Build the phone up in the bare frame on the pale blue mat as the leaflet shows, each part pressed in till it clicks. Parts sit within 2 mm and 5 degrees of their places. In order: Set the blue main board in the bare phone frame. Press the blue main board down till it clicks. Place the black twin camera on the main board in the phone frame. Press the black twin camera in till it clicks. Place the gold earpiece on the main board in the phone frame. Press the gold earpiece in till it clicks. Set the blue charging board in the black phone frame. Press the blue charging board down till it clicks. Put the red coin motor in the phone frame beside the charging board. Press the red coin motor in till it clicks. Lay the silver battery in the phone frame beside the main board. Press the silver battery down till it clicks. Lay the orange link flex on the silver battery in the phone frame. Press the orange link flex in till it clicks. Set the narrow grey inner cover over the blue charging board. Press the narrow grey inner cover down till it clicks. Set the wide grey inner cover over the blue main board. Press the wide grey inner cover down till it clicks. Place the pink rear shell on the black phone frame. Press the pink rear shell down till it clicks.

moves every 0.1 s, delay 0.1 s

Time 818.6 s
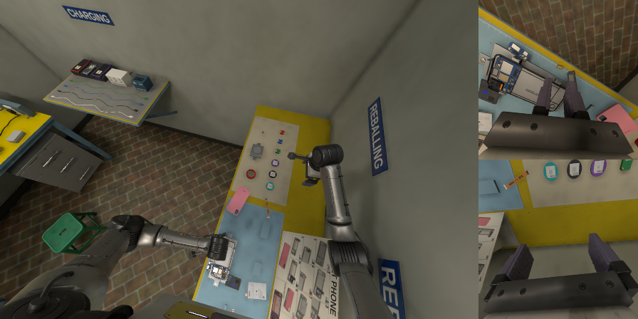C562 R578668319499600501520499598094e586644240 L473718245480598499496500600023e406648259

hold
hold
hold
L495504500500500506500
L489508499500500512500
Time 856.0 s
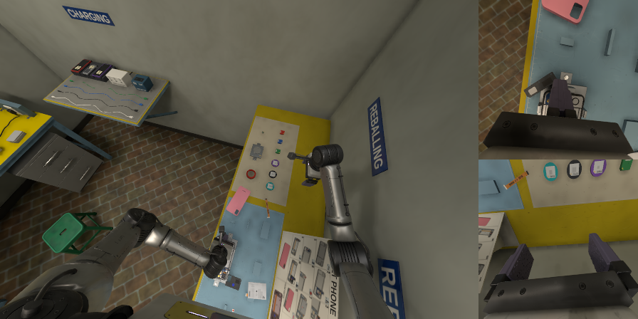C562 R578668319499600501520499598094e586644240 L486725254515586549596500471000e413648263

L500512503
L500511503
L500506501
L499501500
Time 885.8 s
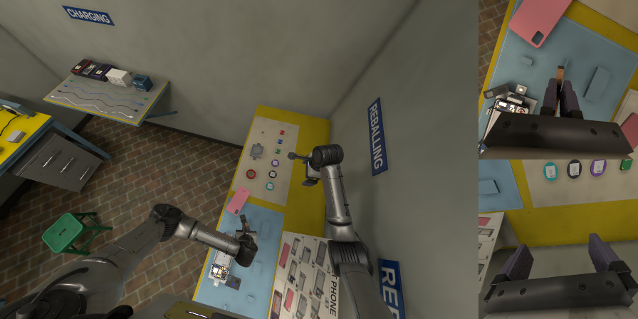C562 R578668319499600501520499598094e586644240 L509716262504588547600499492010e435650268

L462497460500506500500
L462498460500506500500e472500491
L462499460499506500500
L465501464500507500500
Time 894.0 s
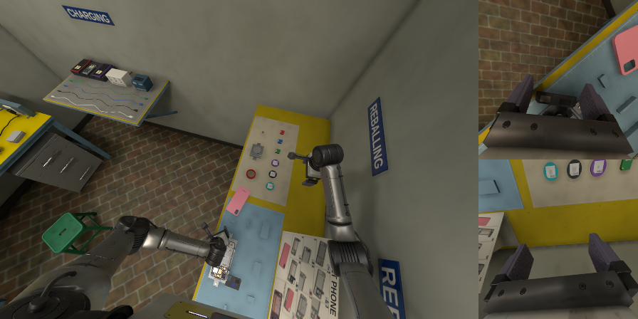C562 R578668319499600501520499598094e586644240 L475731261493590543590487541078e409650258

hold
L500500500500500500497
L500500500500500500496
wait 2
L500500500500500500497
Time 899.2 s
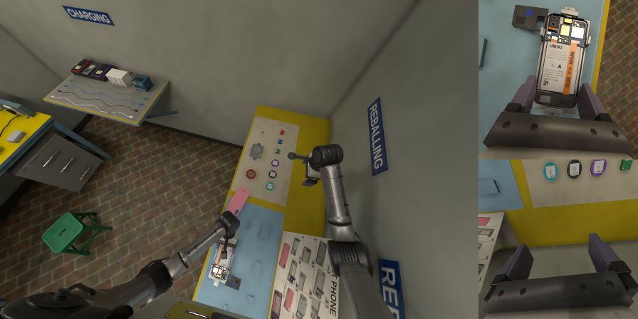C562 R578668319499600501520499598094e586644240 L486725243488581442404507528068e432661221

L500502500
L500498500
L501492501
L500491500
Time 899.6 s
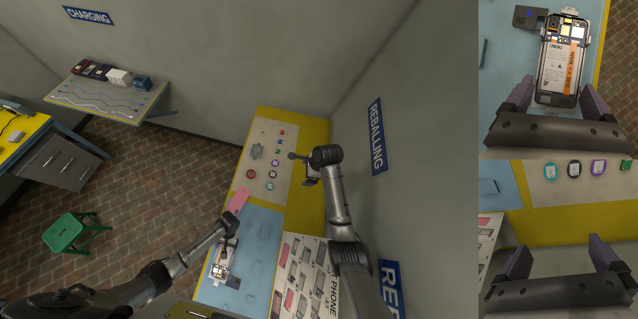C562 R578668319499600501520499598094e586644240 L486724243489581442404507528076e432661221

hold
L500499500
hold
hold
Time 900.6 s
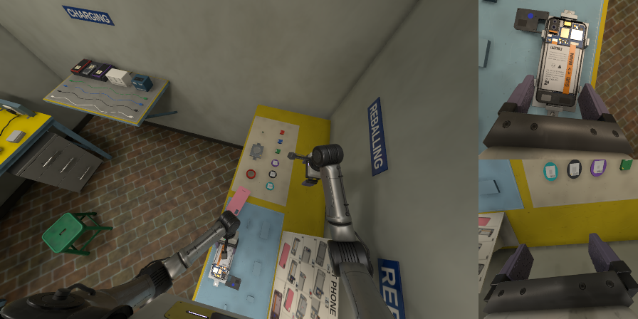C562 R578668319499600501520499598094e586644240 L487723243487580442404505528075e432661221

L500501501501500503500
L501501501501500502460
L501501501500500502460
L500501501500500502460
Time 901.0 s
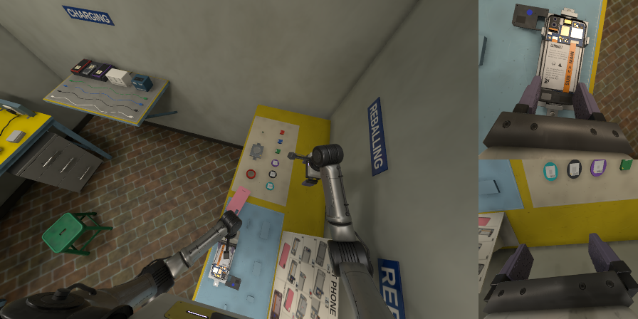C562 R578668319499600501520499598094e586644240 L487723244484581443404502528050e433661222

L500502501500500501460
L500502500
L500503500
L500504500
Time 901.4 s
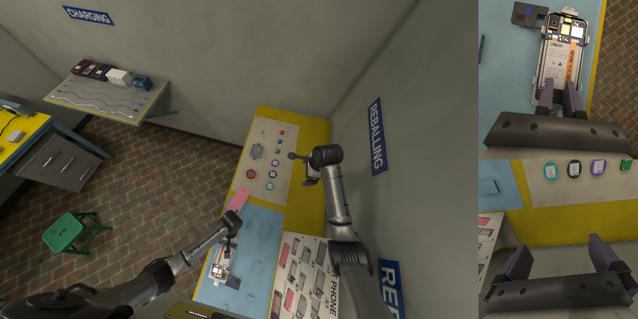C562 R578668319499600501520499598094e586644240 L487724244483580443404500528014e434661222

L500505499
L499507498
L499508497
L499510497
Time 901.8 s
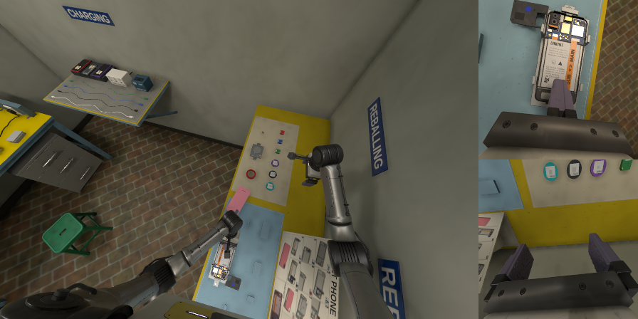C562 R578668319499600501520499598094e586644240 L487725244483580443404500528000e434661223

hold
hold
L499506498
L499502499
L499501499
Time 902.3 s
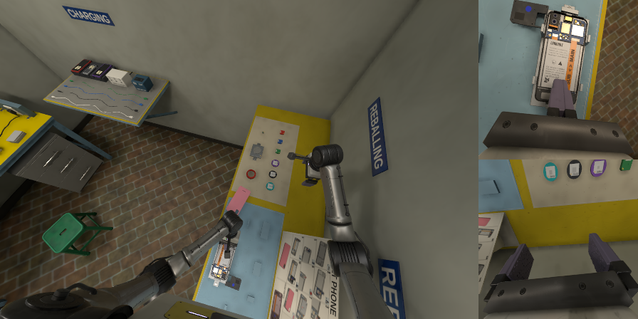C562 R578668319499600501520499598094e586644240 L487725244483580443404500528000e434661223

hold
hold
hold
L499495498500502500540e495500502
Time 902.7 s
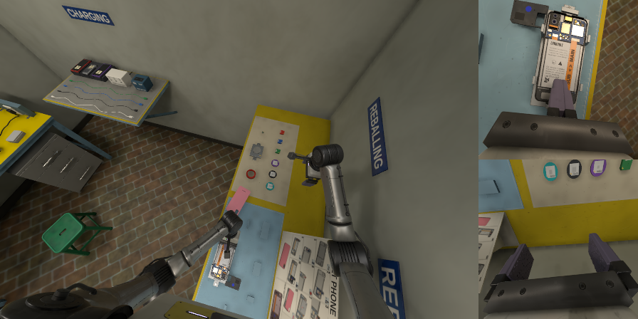C562 R578668319499600501520499598094e586644240 L487724244483581443404500528000e434661223

L498489496501507500540
L496487495501517500540
L496490495502526499540
L495492495503533498540
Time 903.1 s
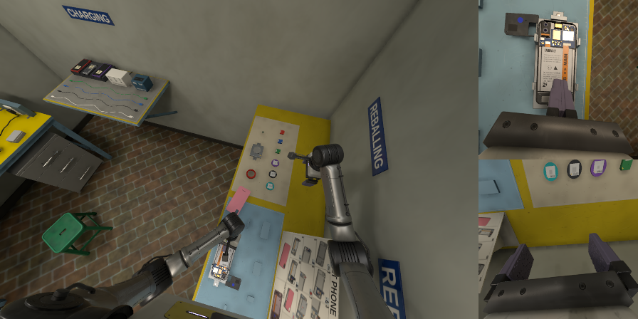C562 R578668319499600501520499598094e586644240 L486720243474581448410500544003e432661224

L493493494504536497540
L493494493504537495538
L494495494504537494500
L495496494504537493500
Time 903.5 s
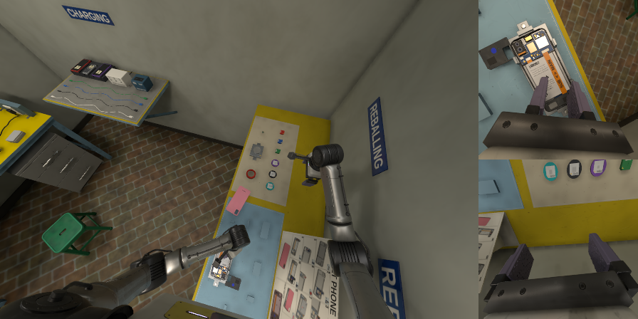C562 R578668319499600501520499598094e586644240 L483717240458586471444500583039e427660229

L496497494503537492500
L496498495502537491500
L497498495501537491500
L498498495499536491500
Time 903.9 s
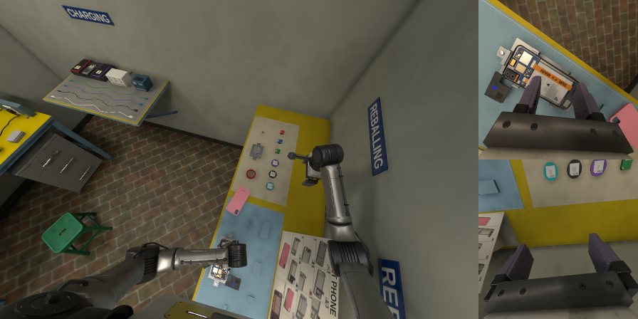C562 R578668319499600501520499598094e586644240 L482716238460592499496500600054e420659236

L499498494498536491500
L499499495497537492500
L500499495497537493500
L502499494497537495500
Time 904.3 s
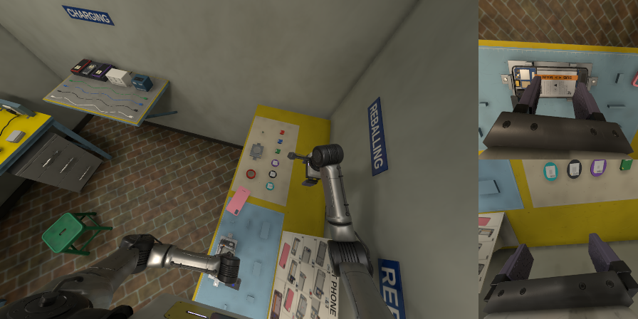C562 R578668319499600501520499598094e586644240 L481715236475596514548500588054e414656244

L502499493497538496500e498492524
L503499492497538498500e501492525
L503499493498537499500
L504499491499538500500
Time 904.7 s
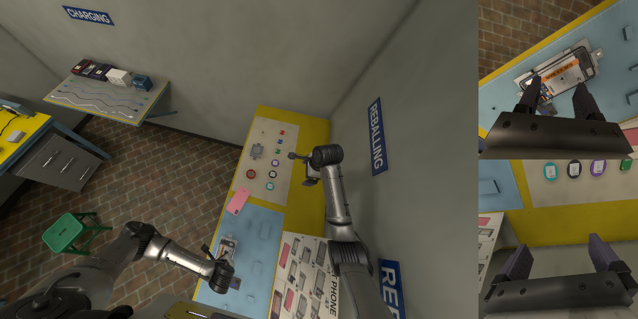C562 R578668319499600501520499598094e586644240 L482715233489597520587500549054e413652253

L504499490501538500500
L505499490503538500500
L505499490504537500500
L505499489505537499500
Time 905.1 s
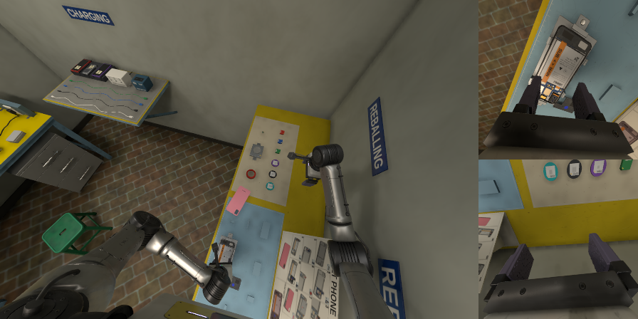C562 R578668319499600501520499598094e586644240 L484714228502597525600499495054e417650261

L504499488505537499500
L504500487506537498500e504498507
L504500487506537496500e491500496
L502500485505537495500e481500491
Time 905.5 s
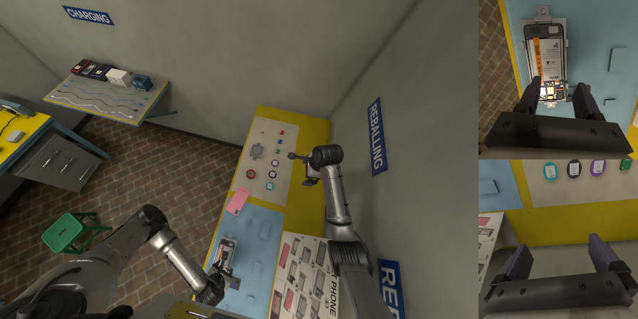C562 R578668319499600501520499598094e586644240 L486714224516595527587500450054e421649266

L502500485505537495500e478498492
L503500486504538494500e478496494
L502501487503538494500e479494497
L501502487502538494500e483493502
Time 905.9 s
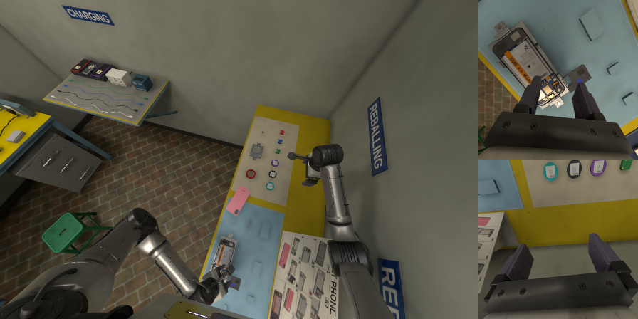C562 R578668319499600501520499598094e586644240 L487714217539591517542499409054e413648263

L501502488501537495500e491493508
L501502490500535497500e501493516
L500502491500532498500e508493519
L501503494500526499500e509494515
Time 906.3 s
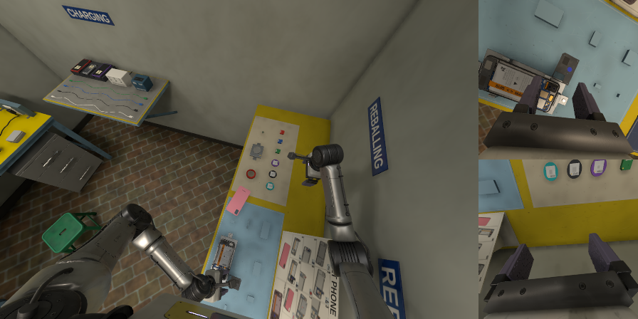C562 R578668319499600501520499598094e586644240 L487715212547588495490500400054e409645266

L501503496500519500500
L501501498500510500500
L500500499
hold
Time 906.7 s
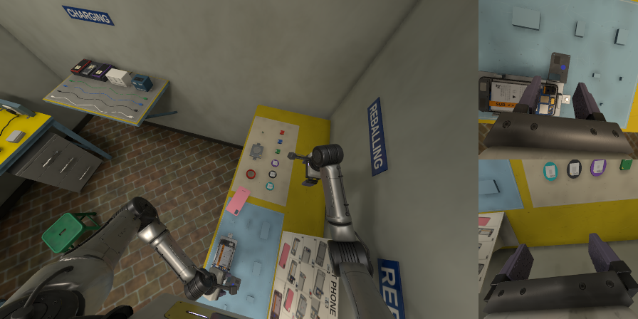C562 R578668319499600501520499598094e586644240 L487716211546588484468500405054e413644272

hold
L508504498
L516509495
L522515492
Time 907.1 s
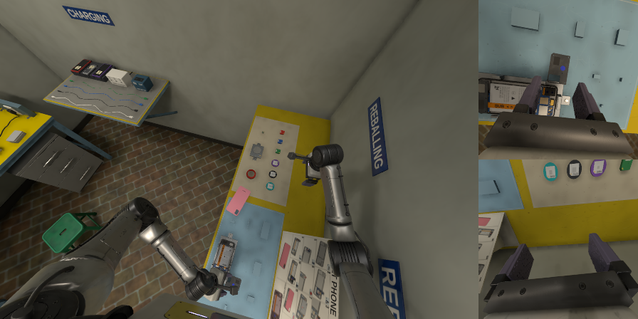C562 R578668319499600501520499598094e586644240 L489717210546588484468500405054e414644271

L521518492
L518519493
L514518495
L510517496
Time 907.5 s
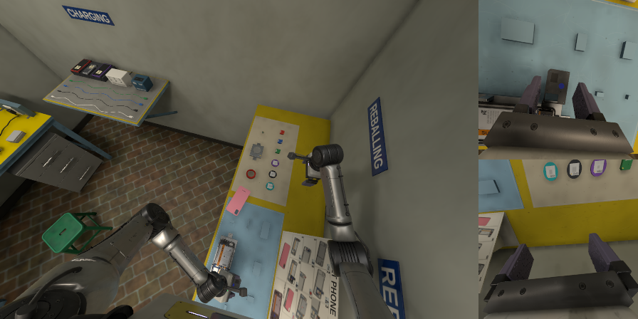C562 R578668319499600501520499598094e586644240 L497725207546588484468500405054e423649267

L506515497
L503512499500501499500
L501508500
L500504500500500500500
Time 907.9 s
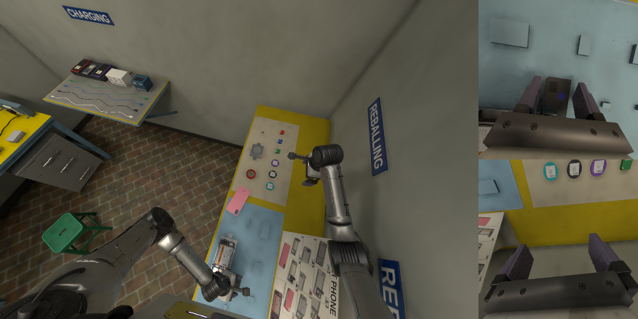C562 R578668319499600501520499598094e586644240 L500731206546587484467500406054e427651264

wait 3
L500500501500500500497
L500500500500500500496
hold
hold
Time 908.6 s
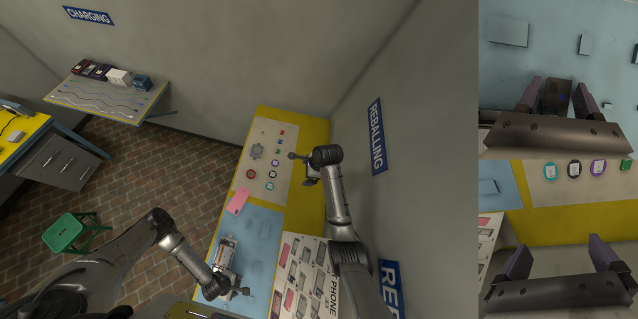C562 R578668319499600501520499598094e586644240 L500731206546587484467500405054e427651264

hold
L500500500500500500497
hold
L500500500500500500497
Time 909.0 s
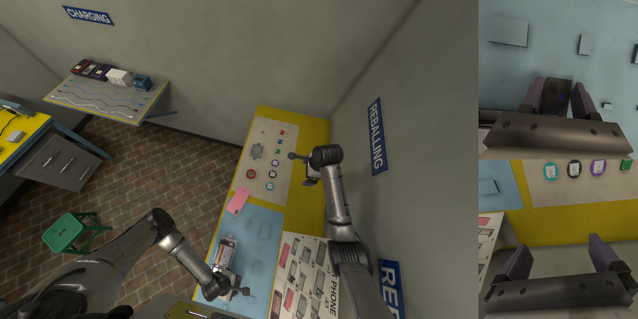C562 R578668319499600501520499598094e586644240 L500731206546587484467500405047e427651264

hold
L500500500500500500497
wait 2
L500495501500500500496
L499486501500500500508
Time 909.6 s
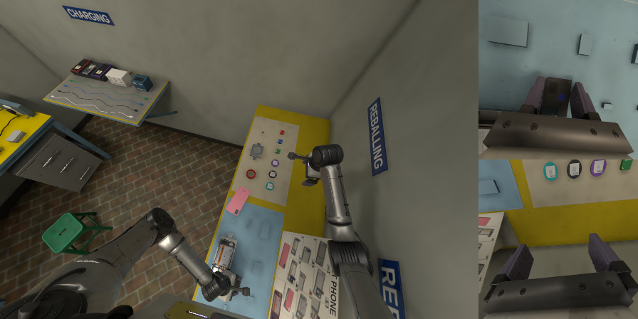C562 R578668319499600501520499598094e586644240 L500731206546587484467500405045e427651264

L499480503500494500500
L498481505499482499500
L498484507499471499500
L496486508500464499500
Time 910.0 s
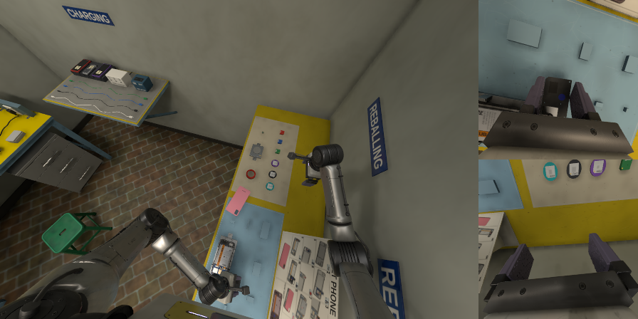C562 R578668319499600501520499598094e586644240 L499723208549587491484499401045e422651263

L496488509501461498500
L495491509501460498500
L495492509501460498500
L494493509501460499500
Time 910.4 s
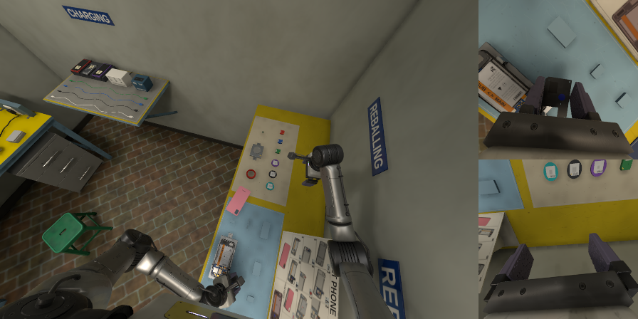C562 R578668319499600501520499598094e586644240 L498719211548586515531499405045e410654246

L493494509502459499500
L493495508502460499500
L493495506502460499500
L492496506502460500500
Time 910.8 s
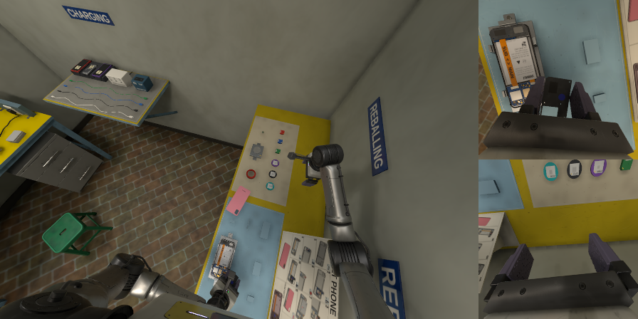C562 R578668319499600501520499598094e586644240 L495716215530585543583499444045e408656229

L492497505502460500500
L491497504502460500500
L491498503502460500500
L492498503501460500500e520501472
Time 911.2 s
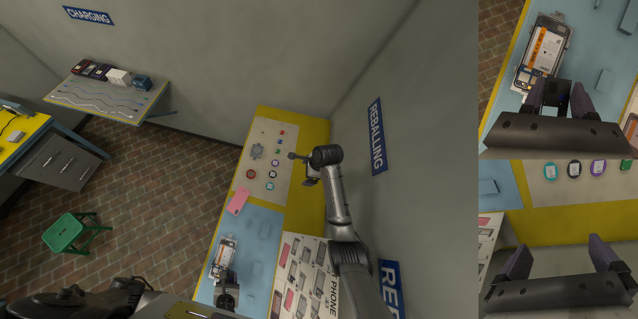C562 R578668319499600501520499598094e586644240 L491715217501584555600500499045e412657213

L492499502501460501500e522501475
L492500501501461501500
L493501500501461501500
L494502499501461501500e527494464
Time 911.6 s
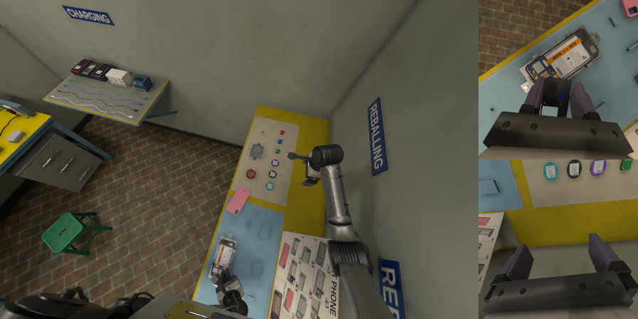C562 R578668319499600501520499598094e586644240 L487715218470583547584500554045e421657201

L495502499501462502500e531489455
L495503497501465502500e534486457
L496504497501471501500e530488469
L497504498501478501500e522492483
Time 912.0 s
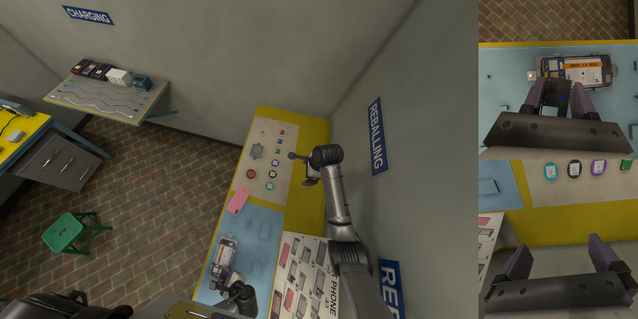C562 R578668319499600501520499598094e586644240 L485716217448581526545501589045e433653185

L499503499500486501500
L500501500
L500500500500499500500
hold
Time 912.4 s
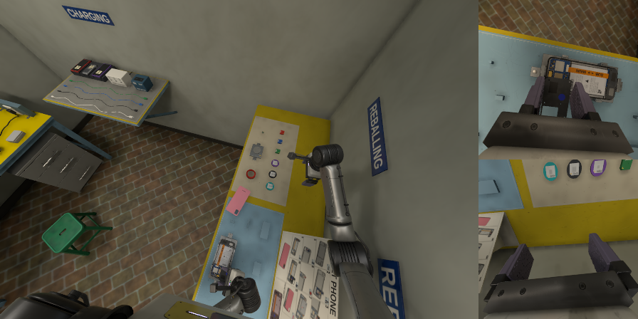C562 R578668319499600501520499598094e586644240 L485717217443581516529501596045e440651181

L500500500
L496502502
L488504504
L482507505
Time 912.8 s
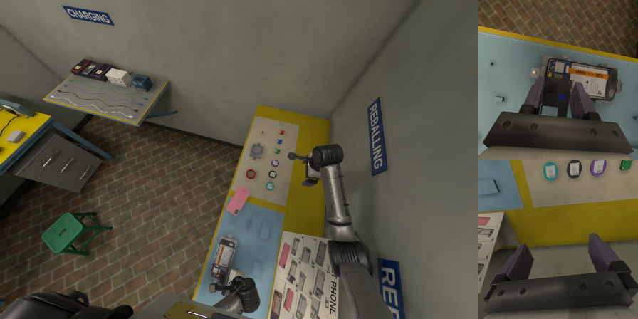C562 R578668319499600501520499598094e586644240 L484717217443581516529501596045e439651181

L481510505501500500500
L485511505
L489511504
L493510502
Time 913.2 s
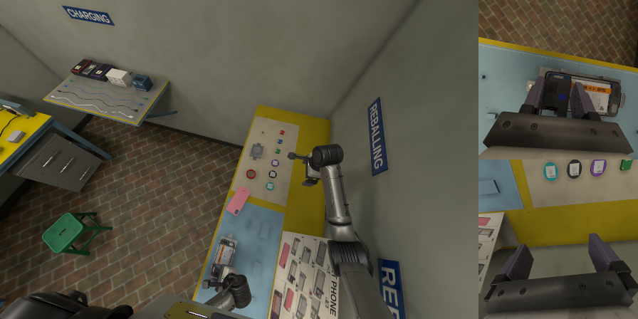C562 R578668319499600501520499598094e586644240 L476721219443581517529500596045e434652182

L496509501
L498506500
hold
hold
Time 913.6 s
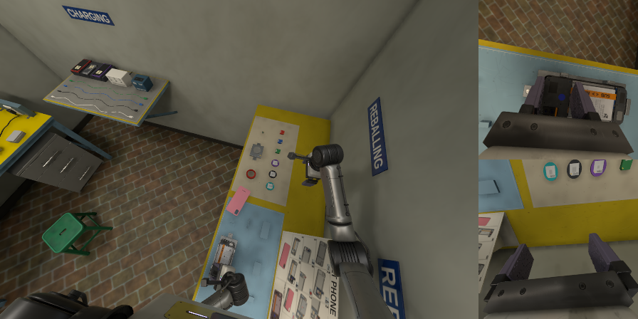C562 R578668319499600501520499598094e586644240 L475725220443581517529499596045e433652183

L500500500500500500510
L500500500500500500507
hold
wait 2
L500495500
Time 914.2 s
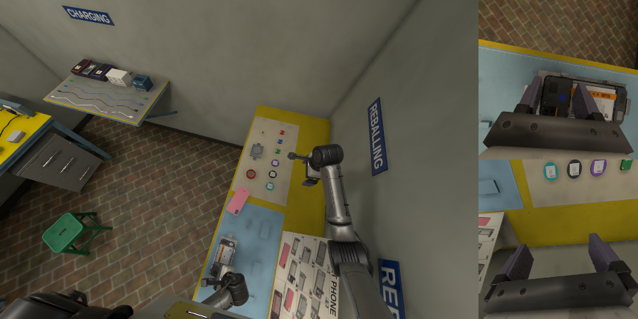C562 R578668319499600501520499598094e586644240 L475725220443581517529499596052e433652183

L500491500
hold
L500498500
hold
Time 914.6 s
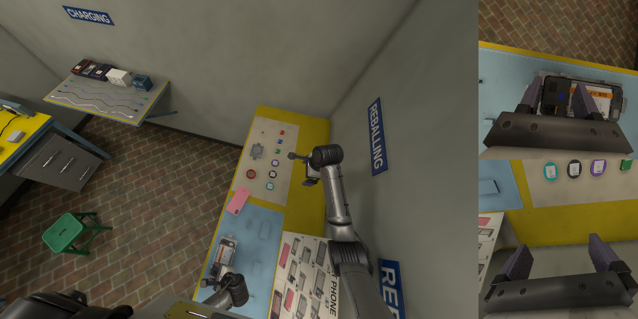C562 R578668319499600501520499598094e586644240 L475722220443581517529500596052e432652182

hold
L500501500499500500460
L500502500499500500460
L500502501500500500460
L500502500
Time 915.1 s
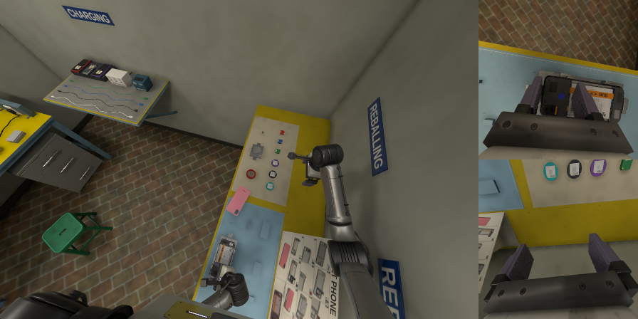C562 R578668319499600501520499598094e586644240 L475723220443581517529500596052e432652182

L500502500500500500464
L501502500
L500503500
L500504500
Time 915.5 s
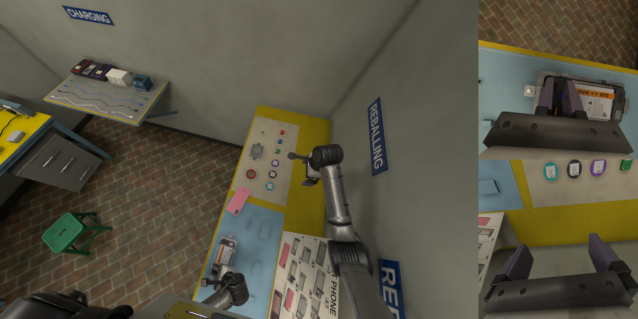C562 R578668319499600501520499598094e586644240 L475724220443581517529500596014e433652183

L499505500
L498506500
L498508501
L497509501
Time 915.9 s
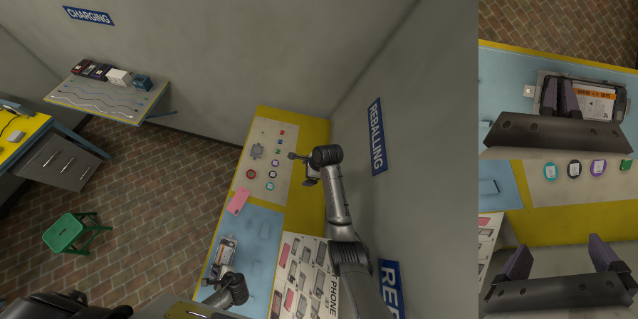C562 R578668319499600501520499598094e586644240 L475725220443581517529500596009e433652183

L497510501
L497509501
L498505500
L499501500
hold
L499501500
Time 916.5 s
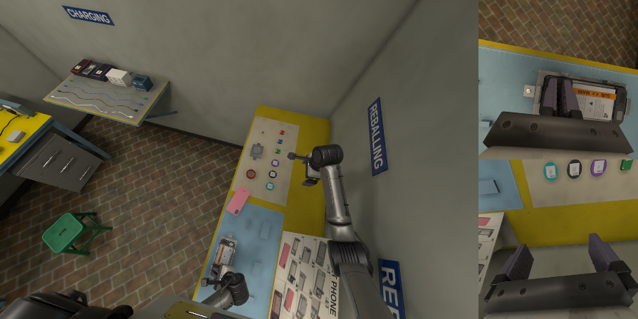C562 R578668319499600501520499598094e586644240 L475724220443581517529500596009e433652183

hold
hold
L500493504500502500540
L501486509500504500540
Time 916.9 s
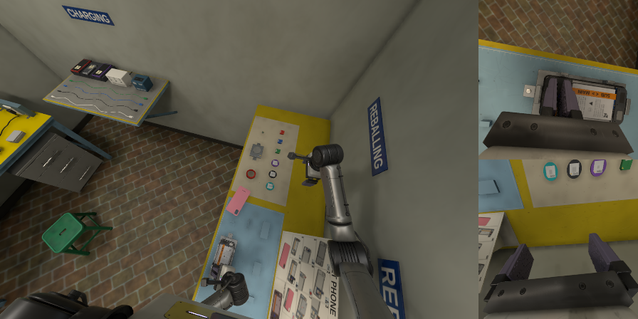C562 R578668319499600501520499598094e586644240 L475724220443581517529500596009e433652183

L504482518500511500540
L506483528500519500540
L508484538500526500540
L509487544500528500540
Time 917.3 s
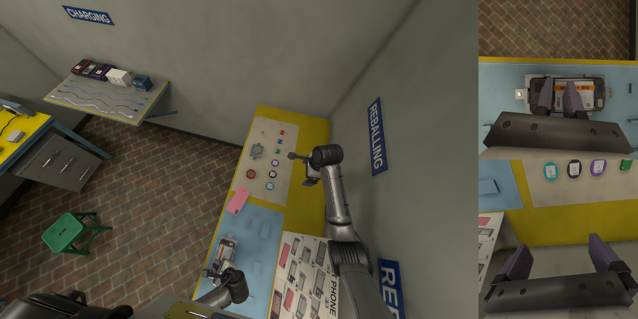C562 R578668319499600501520499598094e586644240 L477717229448581528548500588024e429653186

L511490546500529499540
L511492547500529499540
L511494547500529500538
L512495548500529500500
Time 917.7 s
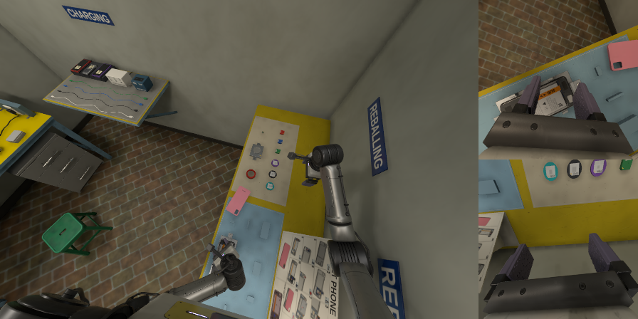C562 R578668319499600501520499598094e586644240 L481713248465581546580500560060e423657200

L513497547500529499500
L513498546500529499500
L512499545500529499500
L513500545500530499500
